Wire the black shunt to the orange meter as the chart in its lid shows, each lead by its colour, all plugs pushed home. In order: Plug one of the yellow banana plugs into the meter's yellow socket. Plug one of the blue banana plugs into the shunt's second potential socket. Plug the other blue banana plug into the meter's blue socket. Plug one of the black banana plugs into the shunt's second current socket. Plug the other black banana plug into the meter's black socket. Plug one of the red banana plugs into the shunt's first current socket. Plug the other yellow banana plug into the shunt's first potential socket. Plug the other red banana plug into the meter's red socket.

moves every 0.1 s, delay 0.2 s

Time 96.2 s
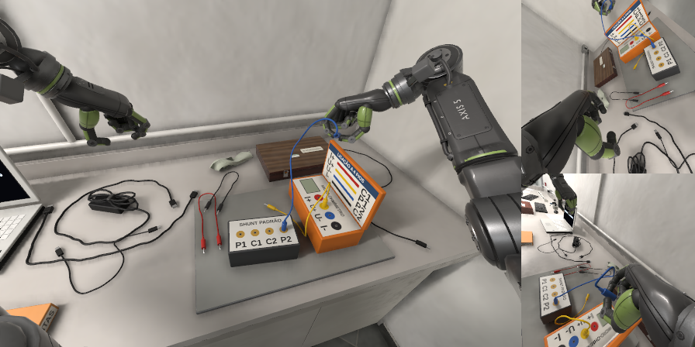C539 R542563359467592481423485562001t517535606i519556608m506545562r490542556l478542551e580555288 L425557348486598514415496447023t517480607i517427608m506456574r490459566l478461560e377553281

R494502499
hold
hold
hold
hold
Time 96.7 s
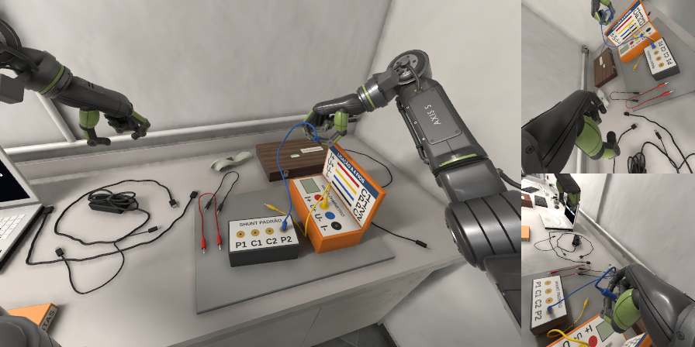C539 R534566361470594483422486561001t517535606i519556608m506545562r490542556l478542551e577557289 L425557348486598514415496447023t517480607i517427608m506456574r490459566l478461560e377553281

hold
R501498498
hold
hold
hold
R491504499501500498500
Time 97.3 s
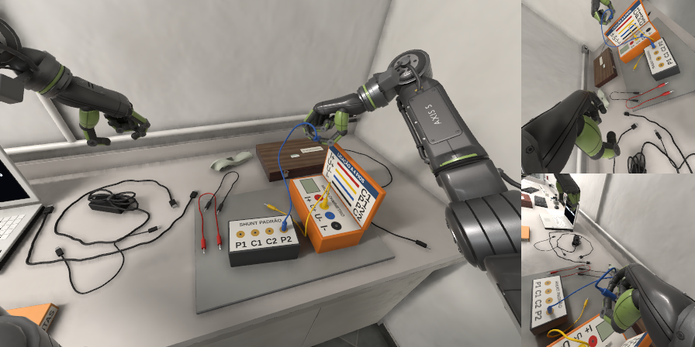C539 R534565361469594483422485561001t517535606i519556608m506545562r490542556l478542551e577557289 L425557348486598514415496447023t517480607i517427608m506456574r490459566l478461560e377553281

R480510501502500496500
R468517503504499495500e490503503
R461522504506498494500e491499503
R461527503506499493500e492499502
R463530503507499493500e490500503
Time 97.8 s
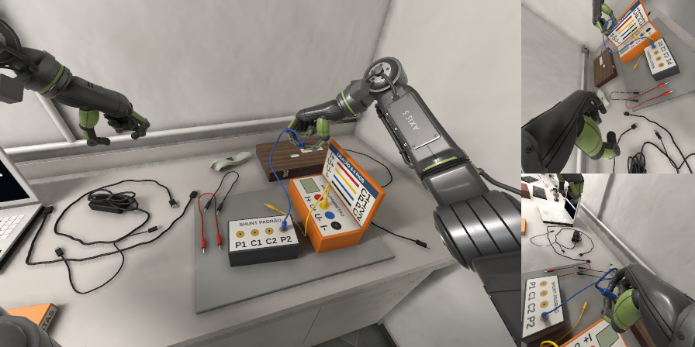C539 R523572363476596487420488559001t517535606i519556608m506545562r490542556l478542551e575558290 L425557348486598514415496447023t517480607i517427608m506456574r490459566l478461560e377553281

R466534502507499492500e489499503
R467535501507500492500t502508496r500501500e488497503
R470537501508500492500e488496503
R473540501508500492500e486495503
R478543500508501491500
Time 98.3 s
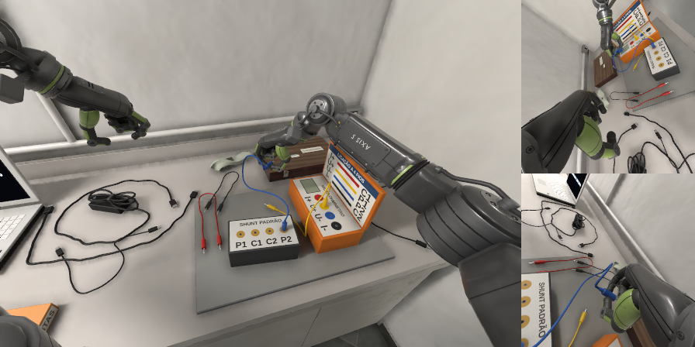C539 R504591365491600499418493557001t518535606i519556608m506545562r490543556l478542551e570558291 L425557348486598514415496447023t517480607i517427608m506456574r490459566l478461560e377553281

R480543499508501490500
R485544498508502491500
R489542498508502492500e486519500
R493534498506501495500e489522499
R497526498503500498500e491525498
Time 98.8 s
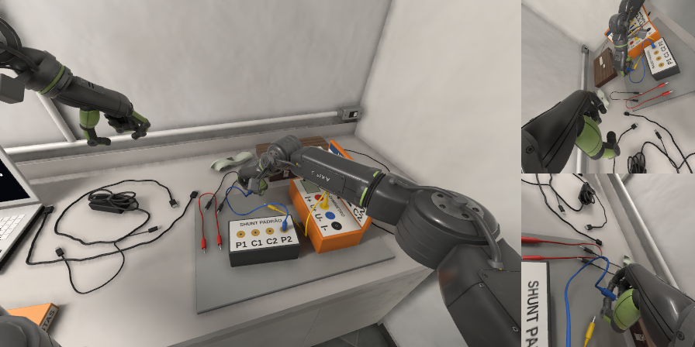C539 R494613367508599512419499558001t518535605i519556608m506545562r490543556l478542551e562560292 L425557348486598514415496447023t517480607i517427608m506456574r490459566l478461560e377553282

R500521498e492523498
R501517498
R501513498
R500508499
R500503499
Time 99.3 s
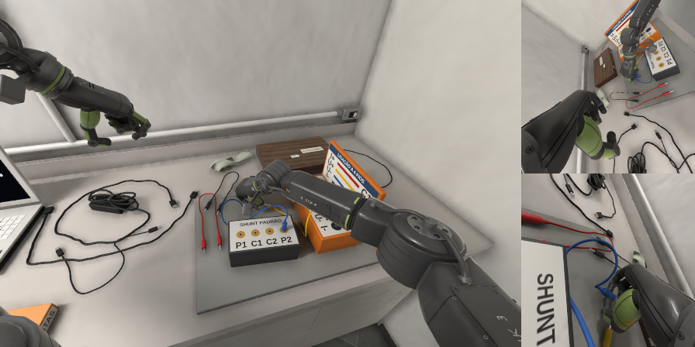C539 R492629367512598517419500558001t518535605i519556608m506545562r490543556l478542551e559571291 L425557348486598514415496447023t517480607i517427608m506456574r490459566l478461560e377553281

R501500498
hold
hold
R501499498
R501501498
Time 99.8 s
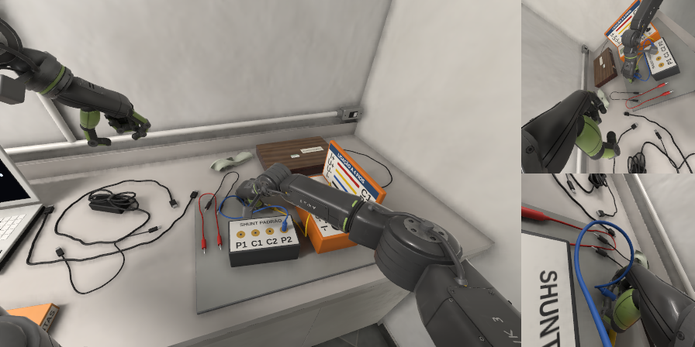C539 R492631367512598517419500559001t518535605i519556608m506545562r490543556l478542551e558572291 L425557348486598514415496447023t517480607i517427608m506456574r490459566l478461560e377553281

R501503499
R501504499
R500503498
R500503498
R501504498
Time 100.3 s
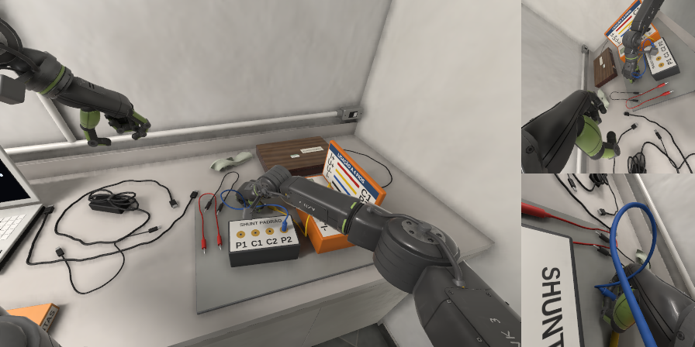C539 R493633367512598517419500559001t518535605i519556608m506545562r490543556l478542551e558573291 L425557348486598514415496447023t517480607i517427608m506456574r490459566l478461560e377553281

R501498498
R501498498
hold
hold
hold
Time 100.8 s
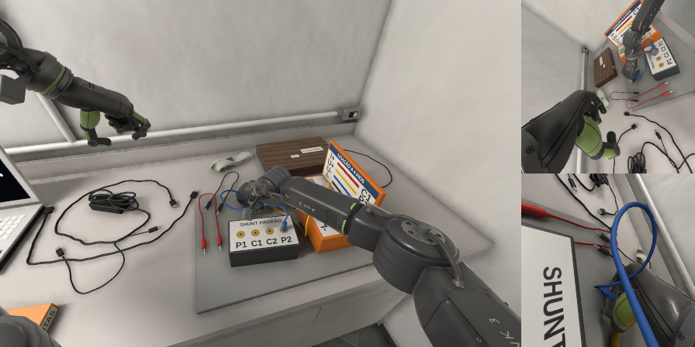C539 R492633367512598517419500559001t518535605i519556607m506545562r490543556l478542551e558574291 L425557348486598514415496447023t517480607i517427608m506456574r490459566l478461560e377553281

hold
Rt502506498i501493497
Rt500502499i500498499
Rt500499500i500501500
Rt500496501i500503500
Rt500495501i500504500
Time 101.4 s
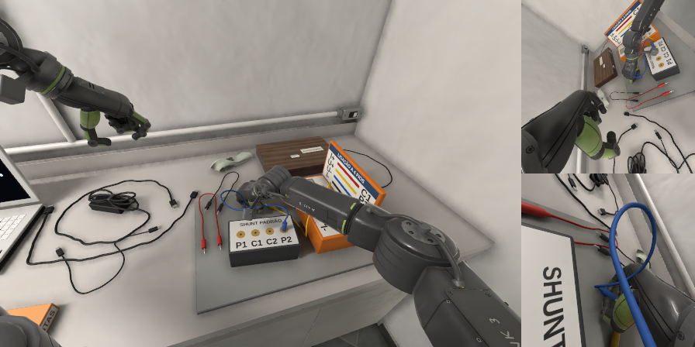C539 R492633367512598517419500559002t518534606i519556608m506545562r490543556l478542551e558574291 L425557348486598514415496447023t517480607i517427608m506456574r490459566l478461560e377553282

Rt499491500i498511500m500499505r500498503l500499504
Ri498512500m500498507r500499503l500499503
Rt499498500i497510500m500499508r500498507l501498506
Ri498506500m500500506r500500504l500500503
Rt500502500m500500505r500500504l500500503
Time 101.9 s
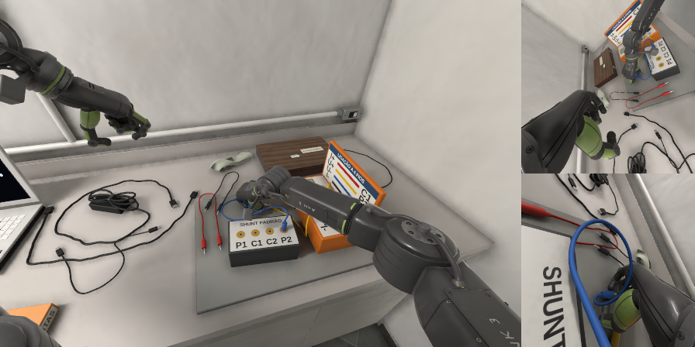C539 R492633367512598517419500559015t518525606i518567608m506544567r490542558l478541553e558574291 L425557348486598514415496447023t517480607i517427608m506456574r490459566l478461560e377553281

Ri499501500r500500502l500500502
Ri499499500
Ri500498500r500500502
Ri500497500r500500502l500500501
Ri500497500r500499501
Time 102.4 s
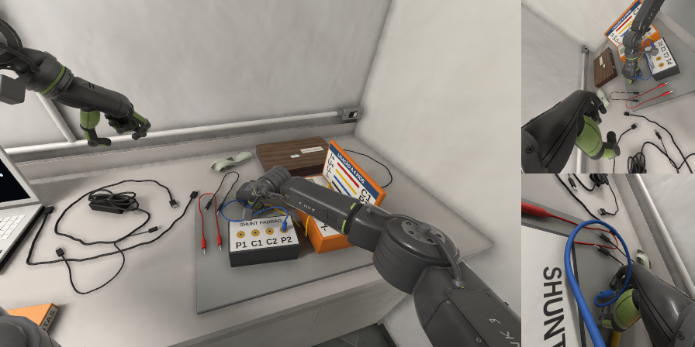C539 R492633367512598517419500559017t517527606i517572607m506544574r490541564l478540558e558574291 L425557348486598514415496447023t517480607i517427608m506456574r490459566l478461560e377553281

R501497499i500497500r500499501
R501489499l501499501
R501477499
R504460497502500500500
R506446495503500501500e515487501
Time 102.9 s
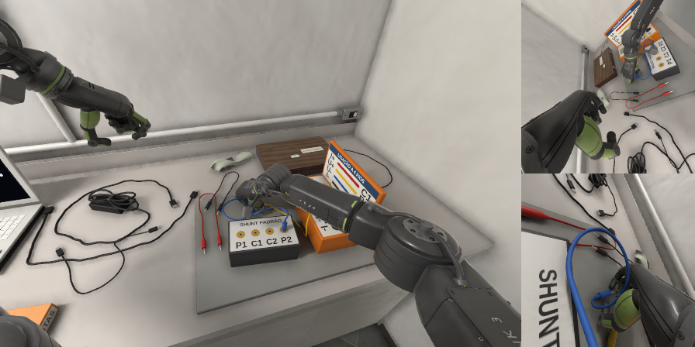C539 R493630367512598517419500559014t517527606i517568608m506544574r490540566l479539559e558573291 L425557348486598514415496447023t517480607i517427608m506456574r490459566l478461560e377553281

R511440492504500501500e516503498
R516442489504500501500e515511496
R521444486504501501500e515511495
R525447481504501501500e517510494
R530452476504500501500e520510493
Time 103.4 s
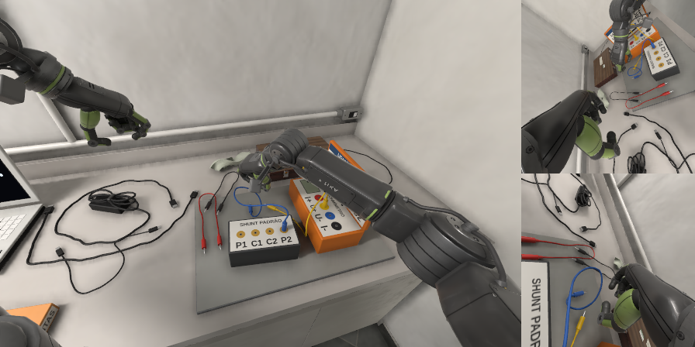C539 R497604364511597523419496558014t517527606i517568608m506544574r490540566l479539560e567570290 L425557348486598514415496447023t517480607i517427608m506456574r490459566l478461560e377553281

R534456472504500501500e522508492
R538462468504500501500e524509490
R541467466504500501500e525510488
R543474464503500501500e527512485
R543478462503500501500e528510483
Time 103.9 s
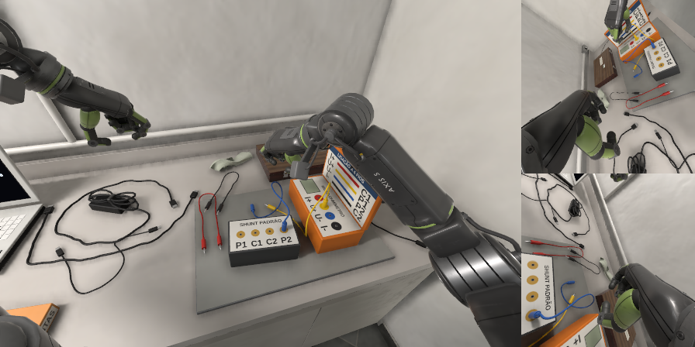C539 R516576350508594532420487558014t517527606i517568608m506544574r490540566l479539560e580575286 L425557348486598514415496447023t517480607i517427608m506456574r490459566l478461560e377553282

R544482460504500501500e530509480
R546485459504500501500
R546489459503500501500
R546492459503500501500
R546495459503500501500
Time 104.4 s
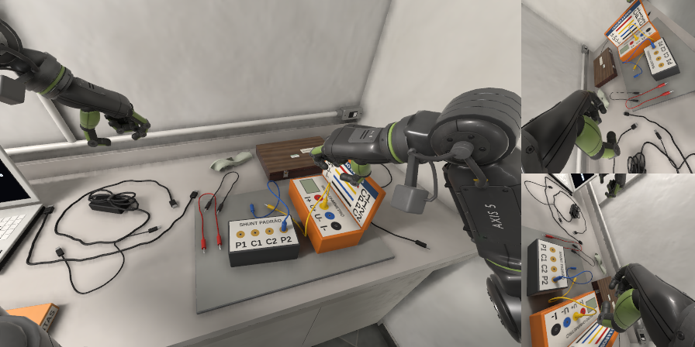C539 R540565330506591540420480557014t517527606i517568608m506544574r490540566l479539560e597582275 L425557348486598514415496447023t517480607i517427608m506456574r490459566l478461560e377553281

R546497458503500501500
R546499458503499501500
R545500460503499501500
R538500465502500501500
R530499472501500501500e511508466
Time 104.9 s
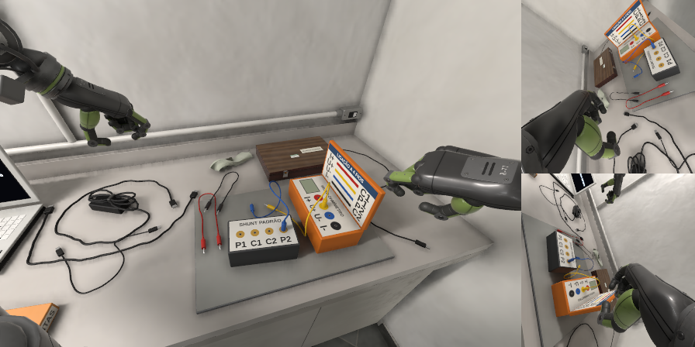C539 R562563310505588547421475556014t517527606i517568608m506544574r490540566l479539560e615587252 L425557348487598514415496447023t517480607i517427608m506456574r490459566l478461560e377553282

R520498482
R511498490
R504498495
hold
hold
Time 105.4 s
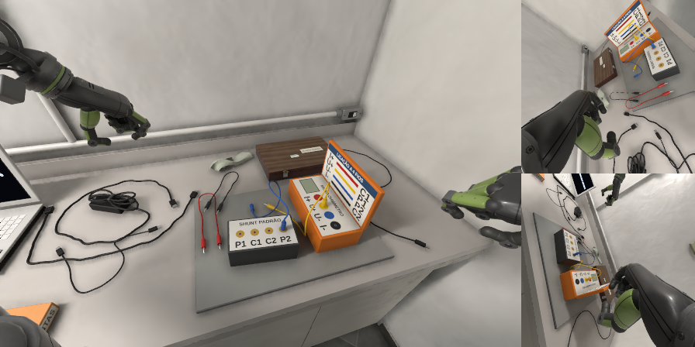C539 R576562298504587549421472555014t517527606i517568608m506544574r490540566l479539560e621590236 L425557348486598514415496447023t517480607i517427608m506456574r490459566l478461560e377553282

hold
hold
B497497499
B489490497
B478479495
B468470493
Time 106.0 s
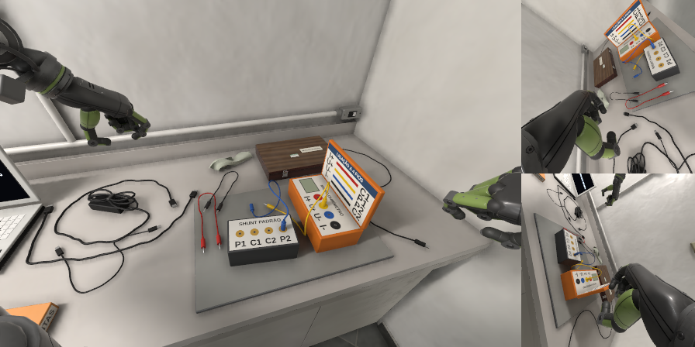C539 R577562297504587548421473555014t517527606i517568608m506544574r490540566l479539560e621590235 L425557348487598514415496447023t517480607i517427608m506456574r490459566l478461560e377553281

B462465492
B460464491
B464467492
B472474493
R497500507 B482483496
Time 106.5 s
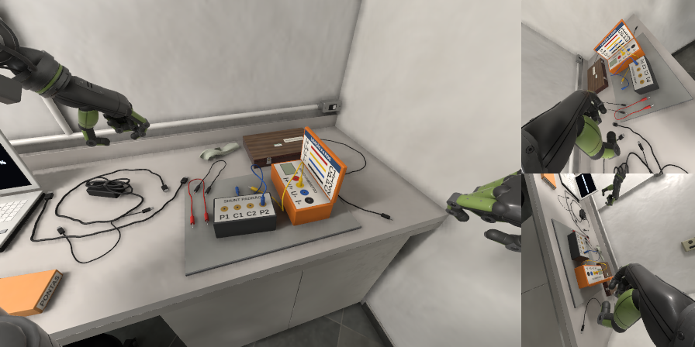C539 R577562297504587549421472555014t517527606i517568608m506544574r490540566l479539560e619590239 L425556348486598515415496447023t517480607i517427608m506456574r490459566l478461560e374553285

hold
hold
hold
hold
hold
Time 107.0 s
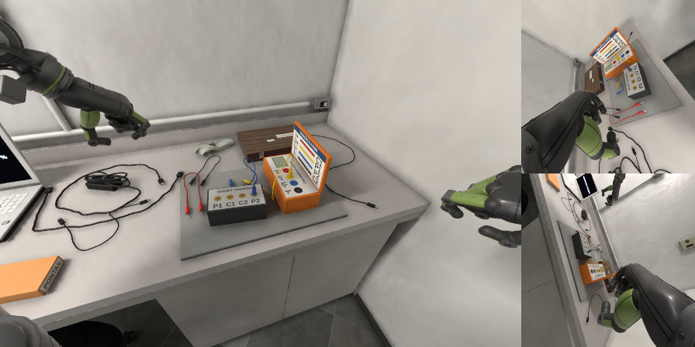C539 R576562298504587549421473555014t517527606i517568608m506544574r490540566l479539560e621590236 L424557349486598514415496447023t517480607i517427608m506456574r490459566l478461560e377553282

hold
hold
hold
hold
hold
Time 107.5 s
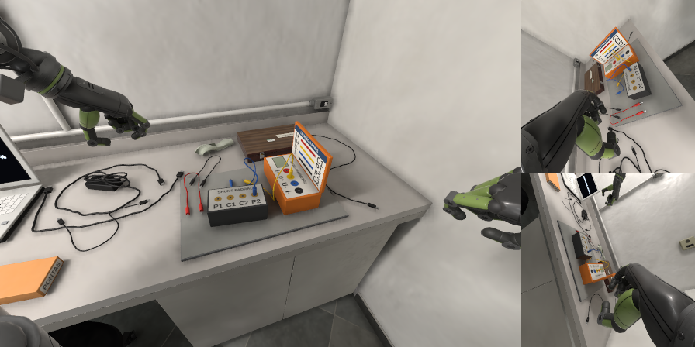C539 R577562297504587549421473555014t517527606i517568608m506544574r490540566l479539560e621590236 L425557348486598514415496447023t517480607i517427608m506456574r490459566l478461560e376553282

L506498501
L515497504500502501500t500499500i500501500
L527502515498509506500
L536510525496517511500
L538516529495523515500t500497499i500503499m500500499r500500499l500500499
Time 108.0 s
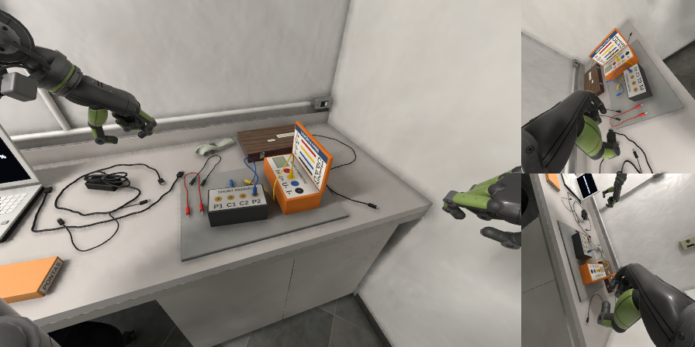C539 R577562298504587549421473555014t517527606i517568608m506544574r490540566l479539560e621590236 L429557350485598514414494449022t517479607i517427607m506456574r490459566l478461560e378553286

L535518527496527516500t500500499i500501500m501500500r500501500l501500500
L531518523497529515500t500497499i500502499m500500499r500500499l501500499
Re500499500 L528519520498529515500t500501500i500500501m500500501r500500501l500500501e533494527
L525519519500529513500t500498500i500502500m500500499r500500499l500500499e528490520
L523519518500530512500t500499501i500501501m500500501r500500501l500500501e526490517
